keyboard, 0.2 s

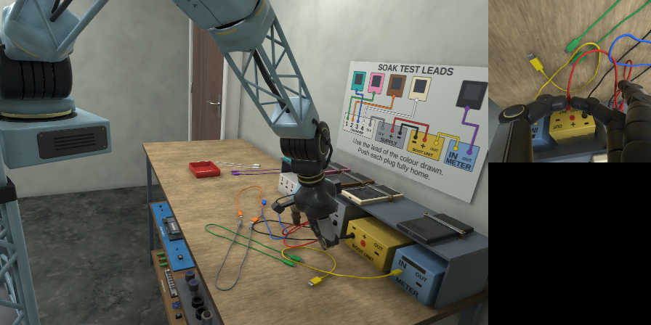R 220 410 666, 30 94 17, -21 -11 97, 3, tips 0 -15 159, 30 95 176, 0 11 161, -30 94 176. Base. Camera 489, 2 32 95, 100 -7 0

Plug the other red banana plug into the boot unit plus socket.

> d12 f1 s15 q7 j1 x3
